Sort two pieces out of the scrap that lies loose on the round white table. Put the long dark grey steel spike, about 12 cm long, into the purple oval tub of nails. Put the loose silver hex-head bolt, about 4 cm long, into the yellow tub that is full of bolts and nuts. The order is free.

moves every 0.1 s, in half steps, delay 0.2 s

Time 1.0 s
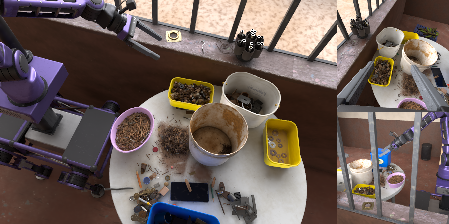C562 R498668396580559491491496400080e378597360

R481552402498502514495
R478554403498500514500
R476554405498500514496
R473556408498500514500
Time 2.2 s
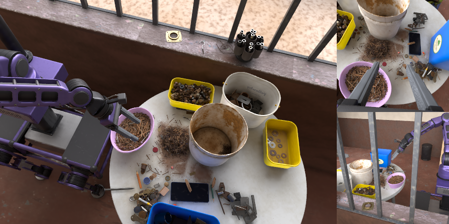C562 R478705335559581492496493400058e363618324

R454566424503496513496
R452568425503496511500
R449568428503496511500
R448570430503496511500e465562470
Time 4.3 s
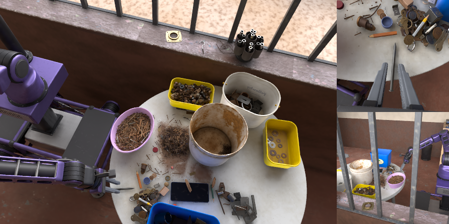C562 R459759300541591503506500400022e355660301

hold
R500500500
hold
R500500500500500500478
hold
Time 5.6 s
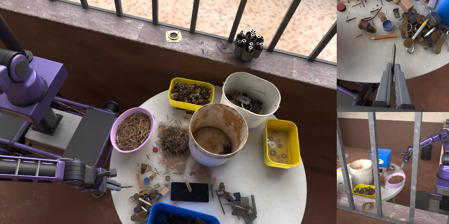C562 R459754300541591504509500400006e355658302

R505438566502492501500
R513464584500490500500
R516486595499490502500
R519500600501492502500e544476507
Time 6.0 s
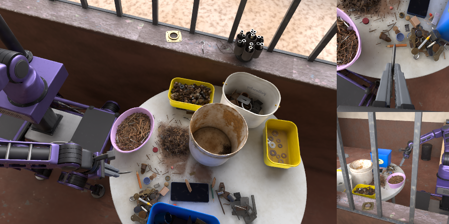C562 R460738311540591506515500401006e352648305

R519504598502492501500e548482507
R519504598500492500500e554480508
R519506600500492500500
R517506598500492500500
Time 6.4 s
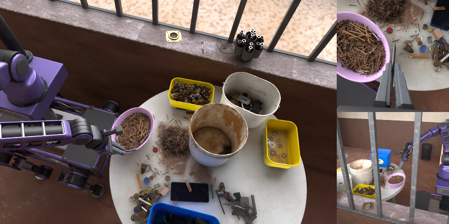C562 R464738333539592508521500402006e361642308

R517506593501492502500
R516504581501492502500e557496513
R513504561500494500500e543500509
R507502535
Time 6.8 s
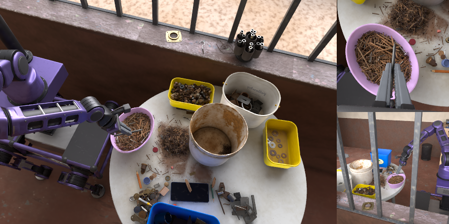C562 R468739354537592511527500404006e375637311

hold
hold
hold
R502516501
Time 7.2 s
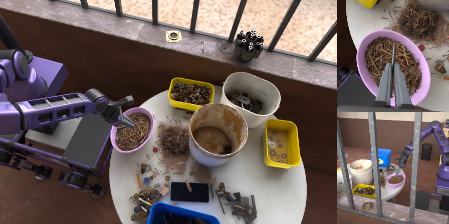C562 R470740360538592511529500404006e382637312

R504530499
R504534499
R502530499
R502524501
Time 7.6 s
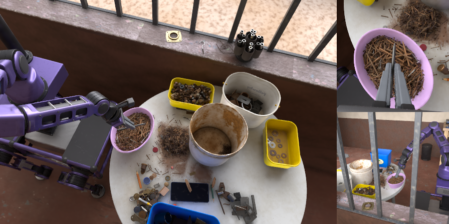C562 R470744360537592511529500404006e384639312

R502518499500500500518e506518491
R501510498
hold
hold
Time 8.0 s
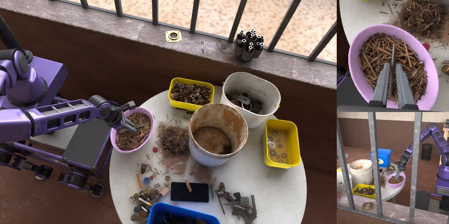C562 R471749360537592511529500404020e386642310

hold
hold
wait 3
R502494501500502500500
R509470505500510500500
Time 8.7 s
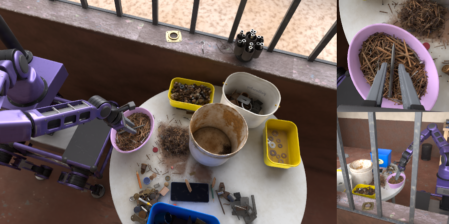C562 R471749360537592511529500404024e386643310

R522446510501520498500
R549450525499528498500
R577470539499534498503e578492535
R591490547501536496500e597512538
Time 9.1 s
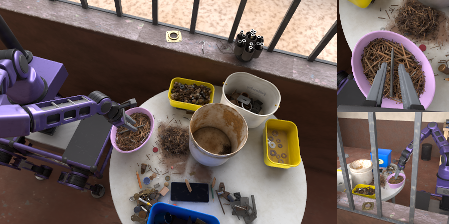C562 R473743361539592509521500402024e387638313

R593500547501536496500e602520544
R595504548499534496500e602522552
R593504547499534496504e596526559
R591504547499534496500e593530564
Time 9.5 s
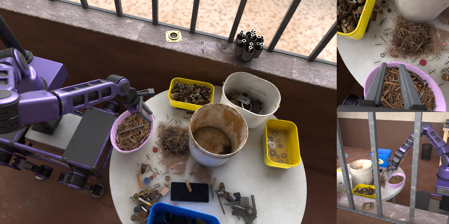C562 R492739370542591498495500400027e406639321

R589504546499534496500e585532568
R577504539499530496500
R558504530499522496500
R533502517499512498500
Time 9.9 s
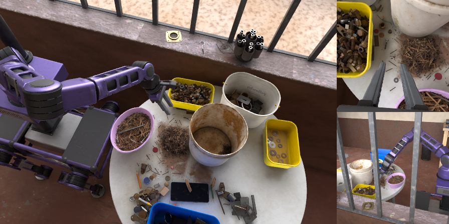C562 R512740380542590487470500405031e427646334

hold
hold
hold
hold
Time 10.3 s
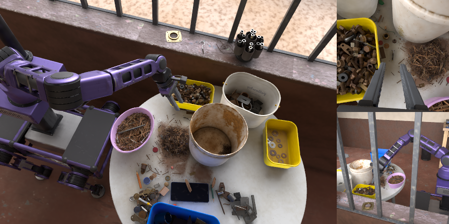C562 R520741384541589482460500408031e434649342

hold
hold
hold
hold
hold
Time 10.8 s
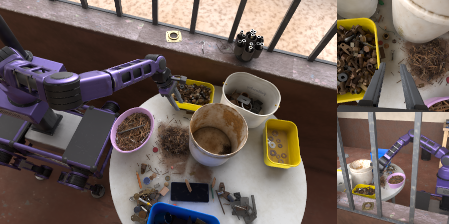C562 R520741384542589482460500408031e434649342

hold
hold
hold
hold
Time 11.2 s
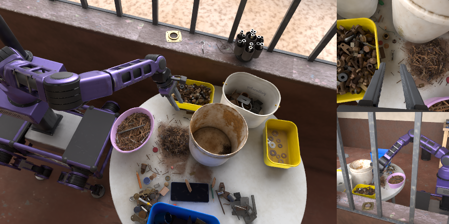C562 R520741384542589482460500408031e434649342

hold
hold
hold
R509516496500500500495
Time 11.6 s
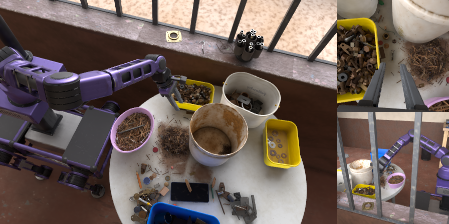C562 R520741384542589482460500408031e434649342

R519536493500500500488
R525550492500498500500
R525554490
R525552490
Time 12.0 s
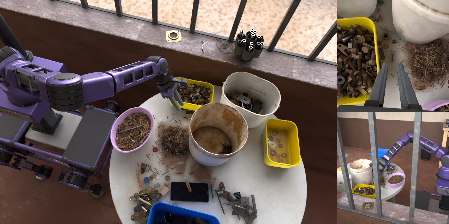C562 R522744383541589482460500408019e435651342

R523548492e514542502
R519540493
R516534494
R512524495
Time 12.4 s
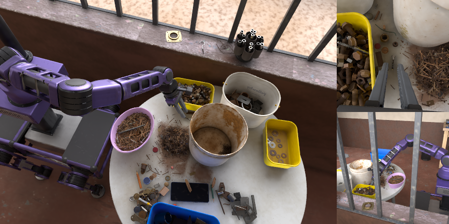C562 R527756381541589482461500408019e439660343

R509518496
R505508497
hold
hold
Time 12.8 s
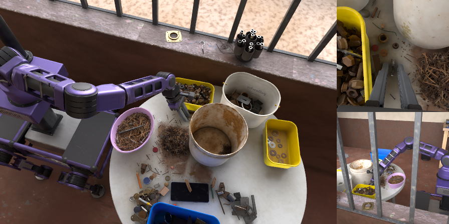C562 R530762380542589482461500408019e441665344

hold
hold
hold
hold
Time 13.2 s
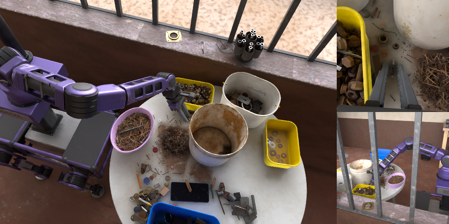C562 R530762380542589482461500408019e441665344

hold
hold
hold
R500502500500500500481
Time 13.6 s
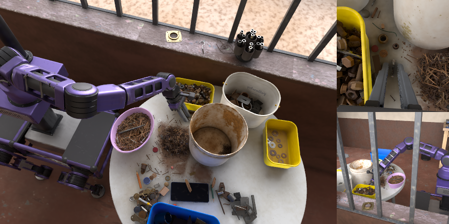C562 R530762380542589482461500408019e441665344

hold
hold
hold
R499486502500498500500
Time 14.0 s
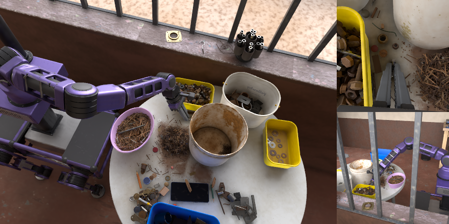C562 R530762380542589482461500408005e441665344

R497460503500494500500
R495430505500490500500
R492410506502488501500
R494408521500486500500e478452490
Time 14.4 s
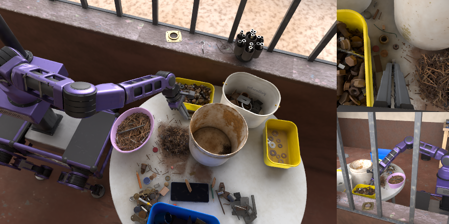C562 R530758380542589483463500407004e440662344

R500422548500486500500
R510452573500486500500
R516484589500486500500
R518504588500488500500
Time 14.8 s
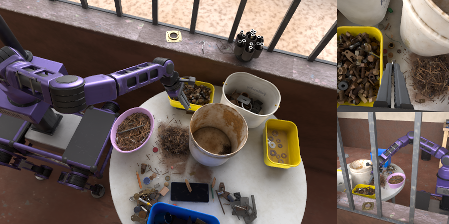C562 R529739386544589487472500404004e436652343

R515510576501490498500
R511506551501492498500
R505504522
hold
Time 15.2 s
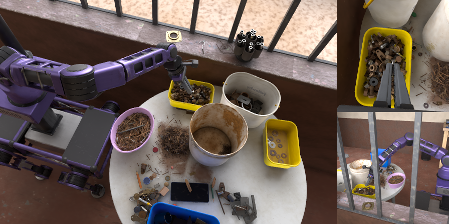C562 R532738404545589491481500402004e442653353

R500500500
hold
hold
R504514499
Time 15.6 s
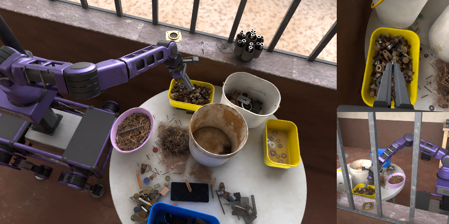C562 R533739406546589492483500401004e443654355

R509528498e508522502
R511532499e510528503
R507528498
R502522499
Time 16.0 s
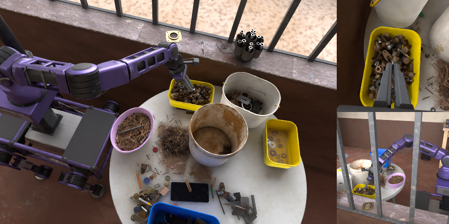C562 R534742406545589492483500401004e444656355

R502516501
R502510501
R500504500
hold
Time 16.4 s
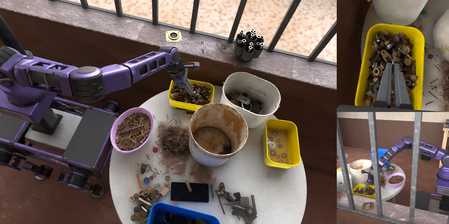C562 R535747406546589492483500401004e445660355

hold
hold
hold
hold
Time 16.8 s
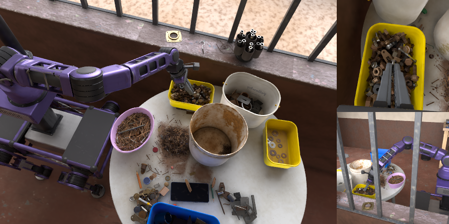C562 R535747406546589492483500401004e445660355

hold
R500500500500500500516
hold
hold
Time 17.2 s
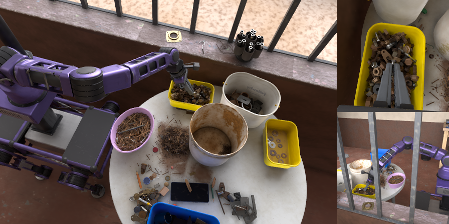C562 R535747406546589492483500401004e445660355

hold
R495488503
R489466503
R483440502500500500512
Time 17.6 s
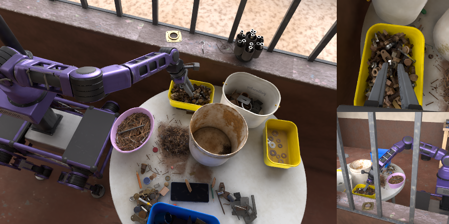C562 R535747406546589492483500402020e445660355

R481424503
R479416503500500500533
R479416503e479456492
R481426503499500502534e481464493
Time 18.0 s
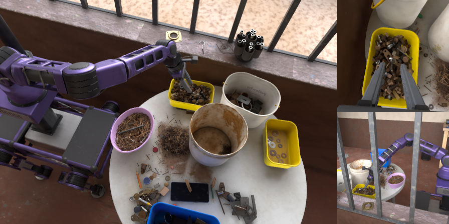C562 R532735407546589492483500401032e442652354

R484438504e484470498
R489458501
R496480499
hold
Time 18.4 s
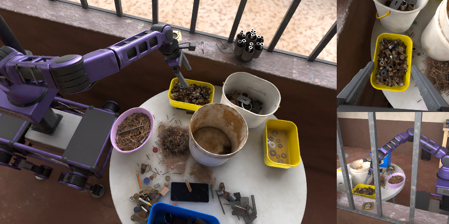C562 R528719408545589492483500401080e437643352

hold
hold
hold
hold
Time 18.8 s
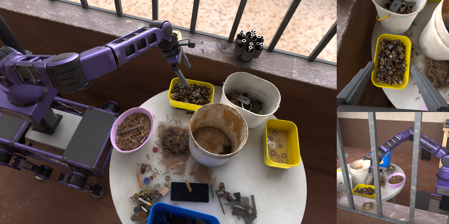C562 R527716407545589492483500401080e437642352

hold
hold
hold
hold
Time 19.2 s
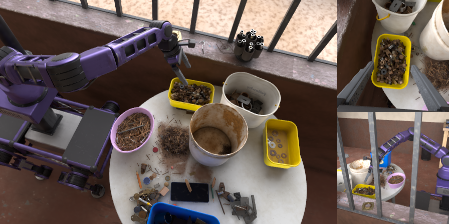C562 R527716407545589492483500401080e437642352

hold
hold
hold
hold
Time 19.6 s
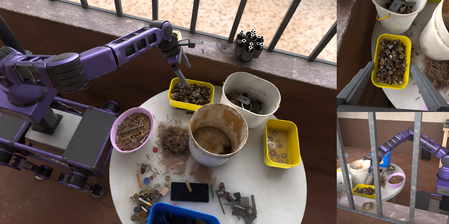C562 R527716407545589492483500401080e437642352

hold
hold
hold
hold
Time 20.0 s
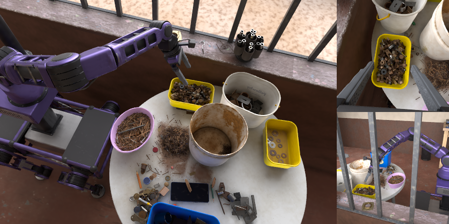C562 R527716407545589492483500401080e437642352

done
